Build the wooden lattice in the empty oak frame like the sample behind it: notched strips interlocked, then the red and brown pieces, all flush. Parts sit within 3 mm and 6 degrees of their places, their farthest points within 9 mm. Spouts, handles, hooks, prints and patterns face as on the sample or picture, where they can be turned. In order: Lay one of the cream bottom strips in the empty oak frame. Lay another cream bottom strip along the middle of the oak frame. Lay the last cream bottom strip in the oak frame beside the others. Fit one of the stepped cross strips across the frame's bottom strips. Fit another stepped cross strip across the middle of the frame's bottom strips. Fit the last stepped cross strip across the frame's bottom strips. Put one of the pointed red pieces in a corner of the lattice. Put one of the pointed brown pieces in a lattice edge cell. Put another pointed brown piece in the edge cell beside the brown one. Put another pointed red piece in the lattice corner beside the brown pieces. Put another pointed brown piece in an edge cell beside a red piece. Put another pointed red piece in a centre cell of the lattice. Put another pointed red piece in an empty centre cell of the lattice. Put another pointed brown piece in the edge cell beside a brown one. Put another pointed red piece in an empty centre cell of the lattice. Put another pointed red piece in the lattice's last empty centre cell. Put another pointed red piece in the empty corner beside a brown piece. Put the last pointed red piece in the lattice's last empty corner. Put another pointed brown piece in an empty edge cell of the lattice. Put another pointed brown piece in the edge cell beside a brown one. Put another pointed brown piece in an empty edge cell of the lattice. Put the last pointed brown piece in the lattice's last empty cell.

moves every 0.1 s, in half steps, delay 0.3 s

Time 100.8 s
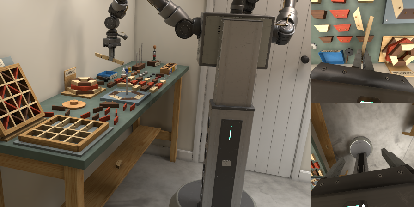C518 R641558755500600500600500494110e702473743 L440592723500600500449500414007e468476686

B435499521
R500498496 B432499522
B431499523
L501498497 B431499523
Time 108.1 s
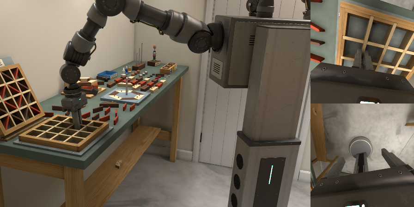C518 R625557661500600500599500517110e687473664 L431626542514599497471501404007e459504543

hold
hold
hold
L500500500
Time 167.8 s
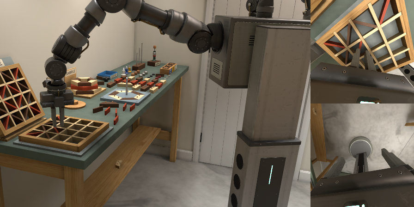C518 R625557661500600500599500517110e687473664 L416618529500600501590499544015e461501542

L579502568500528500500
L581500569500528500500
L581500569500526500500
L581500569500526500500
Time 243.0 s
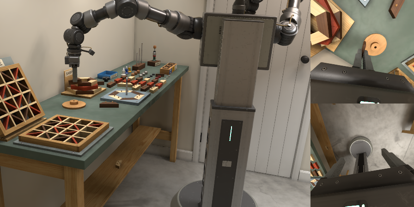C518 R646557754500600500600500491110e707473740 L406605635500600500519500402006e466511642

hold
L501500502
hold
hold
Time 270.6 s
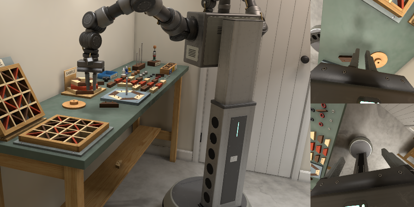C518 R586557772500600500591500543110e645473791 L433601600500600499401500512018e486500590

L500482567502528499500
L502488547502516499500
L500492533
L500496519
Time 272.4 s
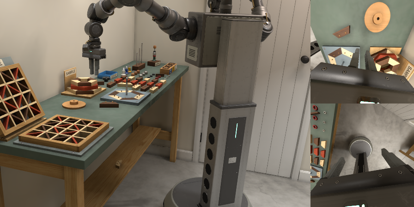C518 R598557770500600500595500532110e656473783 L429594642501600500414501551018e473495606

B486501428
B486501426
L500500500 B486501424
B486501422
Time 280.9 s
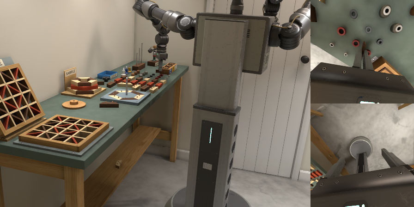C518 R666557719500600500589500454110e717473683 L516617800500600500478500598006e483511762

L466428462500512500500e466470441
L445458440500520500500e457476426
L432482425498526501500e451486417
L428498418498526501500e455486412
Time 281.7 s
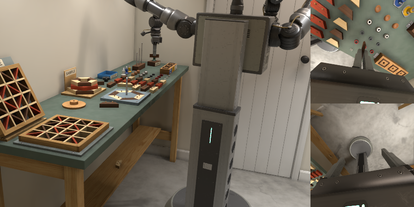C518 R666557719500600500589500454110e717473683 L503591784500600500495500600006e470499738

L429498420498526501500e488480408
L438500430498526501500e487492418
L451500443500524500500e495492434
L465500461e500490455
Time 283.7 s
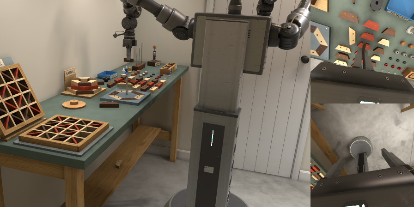C518 R654557719500600500593500464110e709473689 L463592732500600500519500598006e457489679

L501498497 B457497578
B457497578
B457497578
B459497574
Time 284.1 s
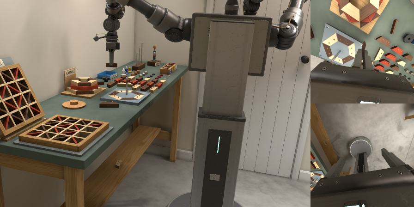C518 R632557714500600500599500484110e692473696 L442592686500600500497500600006e448489633

B462497568
B466497561
B471498552
B476498541
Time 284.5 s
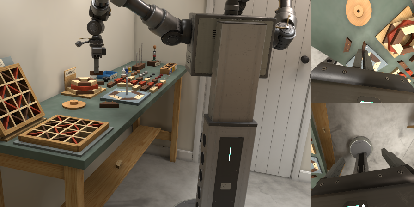C518 R610557703500600500600500508110e672473699 L432592631500600501474500597006e450489581

L502500506 B482499531
B488499520
L500500507 B494499509
R503502505 L500500507498502501500
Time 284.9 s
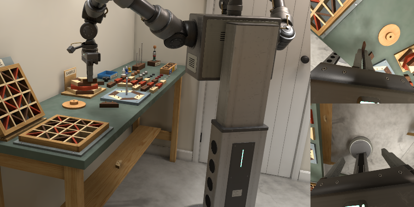C518 R597557692500600500597500524110e658473699 L432592592500600501459499591006e458489546

hold
hold
hold
hold
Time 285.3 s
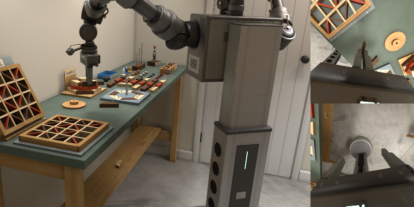C518 R594557689500600500596500528110e656473698 L434592584500600500456500590006e461489538

L501506483500478500500 B500500500
L503510467502454499500
L505514452503434501500
L505516442503422501500
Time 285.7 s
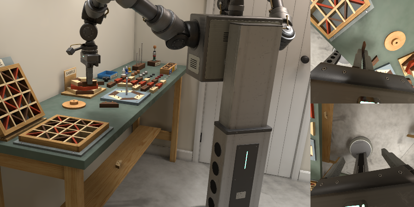C518 R595557689500600500596500528110e656473699 L434592584500600500456500590006e461489539

L506518439502418499500
L504518440502418499500
L503518441502416499500
L504518443502416499500
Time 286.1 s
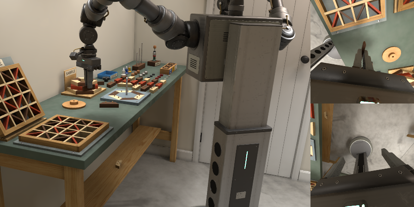C518 R595557690500600500596500528110e656473699 L434595576499600501423499564006e465490533

L506518439502416499500
L506518439503418501500e534522461
L506518439503418501500
L504520440503418501500
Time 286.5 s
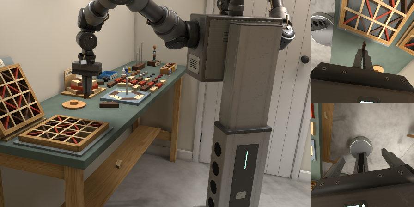C518 R594557689500600500596500528110e656473699 L435598564499600503401499510006e471492526

L503520438503416501500
L503518441501416502500
L503516441501418502500
L503518438499416503500e525508484
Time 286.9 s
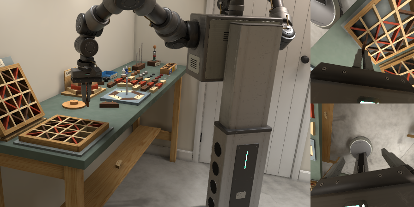C518 R595557689500600500596500528110e656473699 L436602551497600504411499454006e478497518

L503518438499416503500e513484501
L503518438499418503500e500472514
L504518440501418502500e499474513
L505518445502418503500e502488506
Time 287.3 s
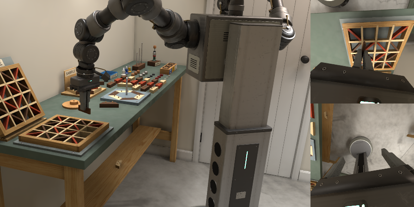C518 R595557689500600500596500528110e656473699 L437606539494600502453499412006e485500513

L504514455500420504500e503500498
L502514463499428503500e503510493
L504518469501450502500e501520490
L503524472500472500500
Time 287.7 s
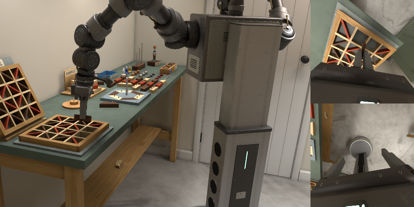C518 R594557690500600500596500528110e656473699 L438610527493600499509500400006e485496515

L501526480
L500526488
L501516494
L501508497
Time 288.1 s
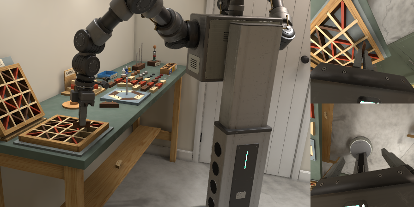C518 R595557689500600500596500528110e656473699 L438614520492600496545500411006e485499514

hold
hold
hold
L501500502
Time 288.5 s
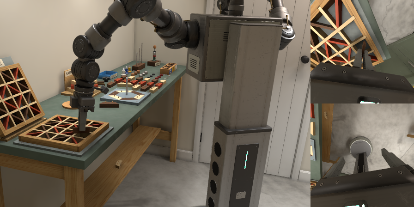C518 R594557689500600500596500528110e656473699 L438618518492600496546500411006e485502513

L504500502500498500500
L504504502
L503508501
L502510503
L504508502
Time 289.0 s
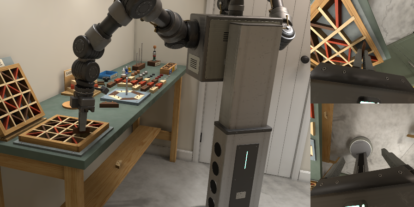C518 R594557689500600500596500528110e656473699 L438618518492600496547500411006e485502513

L504506502502500496500
L503506501505500492500
L500510500505500492500
L500512500503500493500
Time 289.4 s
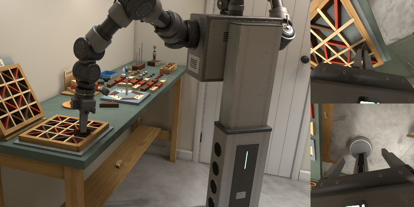C518 R595557689500600500596500528110e656473699 L439620519493600496547500412006e484503512

L500514500
L500514500502500496500
L500516500502500496500
L500518500
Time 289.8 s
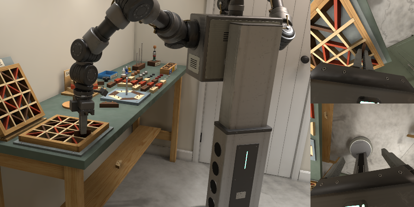C518 R595557689500600500596500528110e656473699 L439621519497600498547500412006e482504513

L500518500
L500516500
L500514500
L500512500
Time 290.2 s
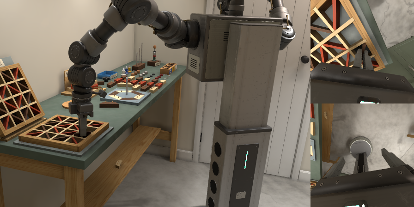C518 R595557689500600500596500528110e656473699 L439623519499600500547500412006e480506513

hold
L500500500
hold
hold
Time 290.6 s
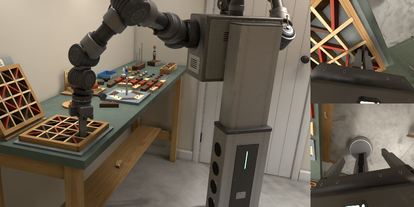C518 R595557689500600500596500528110e656473699 L439625519499600500547500412006e480508513

hold
hold
hold
L500502500500500500510
L500502500502500499509
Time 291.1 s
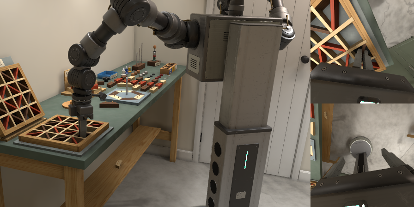C518 R595557689500600500596500528110e656473699 L439625519499600500547500412006e480508513

hold
L500500500500500500500
L500498500
L500490500
L500482500
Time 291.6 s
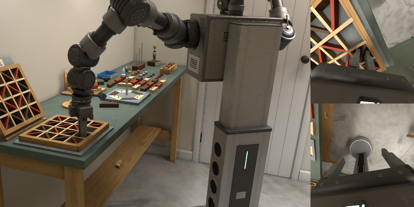C518 R595557689500600500596500528110e656473699 L439625519500600500547500412015e480508513

L502470499
L500464500
L500468500
L500478500
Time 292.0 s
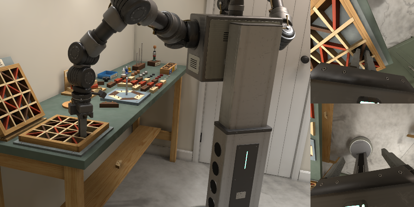C518 R595557689500600500596500528110e656473699 L439623519500600500547500412015e480506513

hold
L500496500
hold
hold
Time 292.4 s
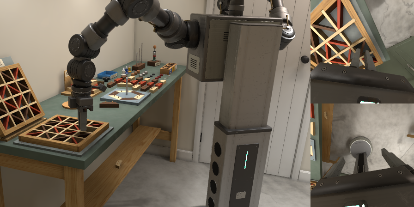C518 R595557689500600500596500528110e656473699 L439617518500600500547500412015e482502514

hold
B502500495
B507500483
B515500466
R502502506 L500500507 B521499451
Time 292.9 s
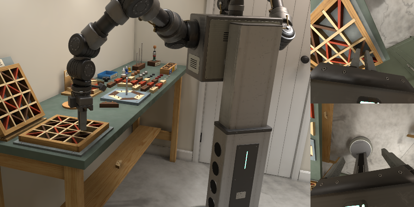C518 R595557689500600500596500527110e656473699 L439617519500600500547500412015e482501514

L499498510 B526499440
L501498509 B529498434
B529498433
R503500498 B528498435
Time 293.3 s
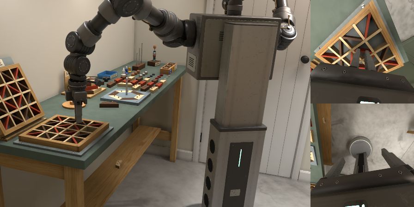C518 R604557695500600500599500516110e664473698 L429617543500600500536500407015e474501529

B525499442
B521499453
B514499467
R498498497 L500500496 B507500484
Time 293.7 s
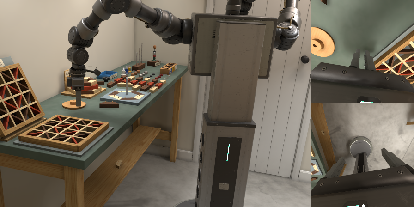C518 R622557703500600500600500496110e682473693 L421617590500600500517500401015e461501567

L499500491
R496496493
hold
hold
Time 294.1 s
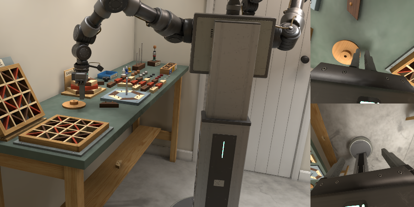C518 R630558706500600500599500488110e690473689 L420617609500600499509500400015e458501587

hold
hold
R501500497
hold
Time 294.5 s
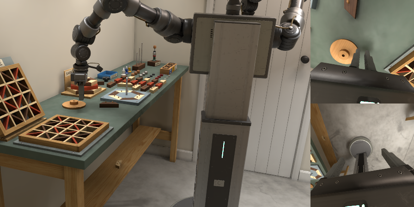C518 R629557705500600500599500488110e690473690 L420617607500600500509500400015e458501586

hold
hold
L501480528500520500503
L501462557500542500500
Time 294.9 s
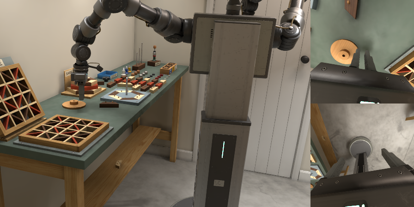C518 R630557705500600500599500488110e690473690 L420617607500600500509500400015e458501587

L503448582500558500500
L504442595500564500500
L502444603500566500500
L502450606500566500500
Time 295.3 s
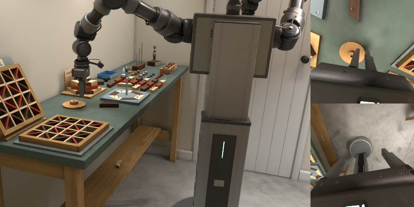C518 R630557705500600500599500488110e690473690 L420612615500600500490500400018e457498590

L501456609500562500500
L503462608500560500500
L503472600500568500500
L502480592500578500500
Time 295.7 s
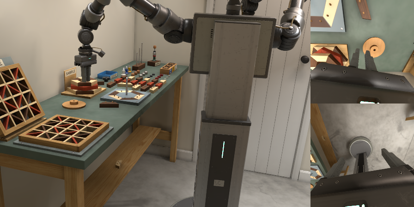C518 R630557705500600500599500488110e690473690 L420601636500600500447500415018e455489602

L501486590502584499500
L501488594502586499500
L502492603500588500500
L502496610500588500500
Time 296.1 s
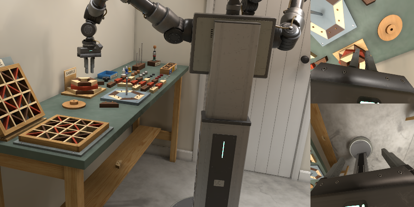C518 R630557705500600500599500488110e690473690 L421595656500600500412499452018e451484617

L503500615500588500500
L502500618500586500500
L502500618500586500500
L502500618500586500500
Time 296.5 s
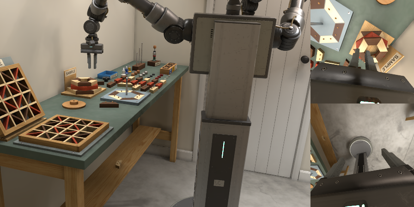C518 R630557705500600500599500488110e690473690 L421594677500600500401500512018e447485632

L502500618503588501500e506512601
L503500615503586501500e516508602
L504502607501588502500
L503510593500584500500
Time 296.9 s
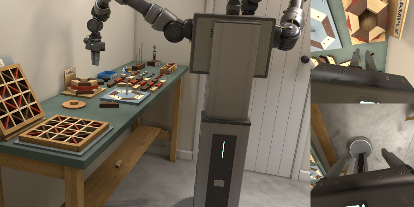C518 R630557705500600500599500488110e690473690 L421594701500600499426501567018e445488652

L501542568500556500500
L500578548503526501500
L500598522
L497596507
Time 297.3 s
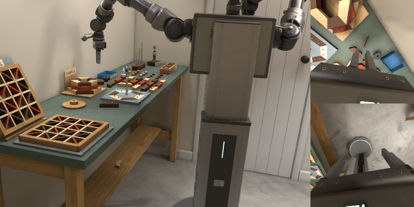C518 R630557705500600500599500488110e690473690 L422596722500600499475501597018e449490672

L499572498
L502544499
L503520501
hold
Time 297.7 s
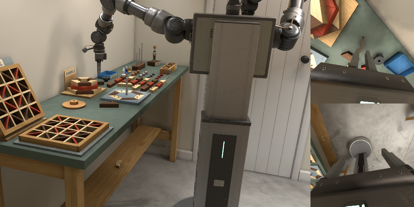C518 R629557705500600500599500488110e690473690 L421615726500600500481500598018e446503681

hold
hold
hold
hold
